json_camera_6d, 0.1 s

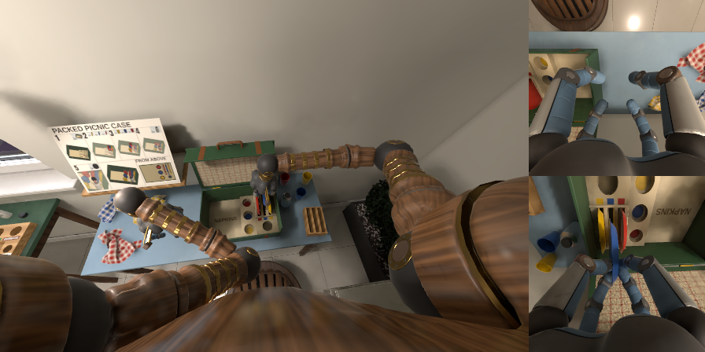R -10 69 908, -8 39 92, -79 -59 18, 6, tips 0 -12 178, 14 1 178, 1 13 178, -11 -1 178. L -418 227 787, 0 54 84, -61 67 -43, 65, tips 0 42 179, 42 0 179, 0 -42 179, -42 0 179. Base. Camera 1083, 0 -54 -84
{"right": {"position": [-0.010, 0.069, 0.908], "rotation": [-0.613, 0.705, -0.357, -0.786, -0.590, 0.185], "gripper": 0.006, "thumb": [0.000, -0.012, 0.178], "index": [0.014, 0.001, 0.178], "middle": [0.001, 0.013, 0.178], "ring": [-0.011, -0.001, 0.178]}, "left": {"position": [-0.418, 0.227, 0.787], "rotation": [0.794, 0.513, -0.326, -0.608, 0.667, -0.431], "gripper": 0.065, "thumb": [0.000, 0.042, 0.179], "index": [0.042, 0.000, 0.179], "middle": [0.000, -0.042, 0.179], "ring": [-0.042, 0.000, 0.179]}, "base": [0.000, 0.000, 0.000]}

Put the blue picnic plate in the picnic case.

{"right": {"position": [-0.010, 0.081, 0.929], "rotation": [-0.614, 0.705, -0.355, -0.785, -0.592, 0.181], "gripper": 0.000, "thumb": [-0.001, -0.003, 0.173], "index": [0.007, -0.005, 0.174], "middle": [-0.005, 0.001, 0.171], "ring": [-0.002, 0.003, 0.173]}, "left": {"position": [-0.418, 0.227, 0.786], "rotation": [0.794, 0.513, -0.326, -0.608, 0.668, -0.430], "gripper": 0.065, "thumb": [0.000, 0.042, 0.179], "index": [0.042, 0.000, 0.179], "middle": [0.000, -0.043, 0.179], "ring": [-0.043, 0.000, 0.179]}, "base": [0.000, 0.000, 0.000]}
